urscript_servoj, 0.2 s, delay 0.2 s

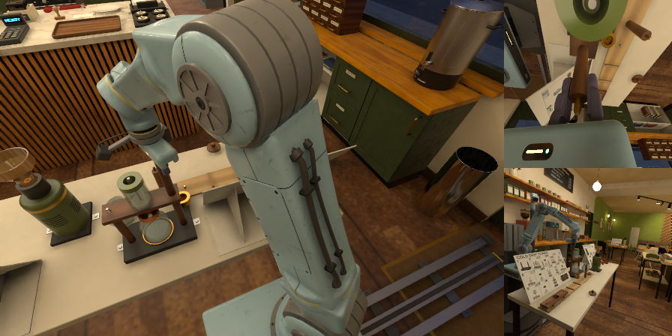R joints -34 18 -9 103 -16 70 73, 466 207 272, 0 0 -100, 93 37 0, 20. Torso joints 459. Base. Camera 13 154 697, 62 -26 -74, -38 -92 0
servoj([-0.5911, 0.3069, -0.1510, 1.8062, -0.2830, 1.2142, 1.2783])
rq_move(183)
set_torso([0.459])
set_base([0.000, 0.000, 0.0000])

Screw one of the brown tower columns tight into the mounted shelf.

servoj([-0.6750, 0.3100, -0.2744, 1.8117, -0.2343, 1.2226, 1.8568])
rq_move(254)
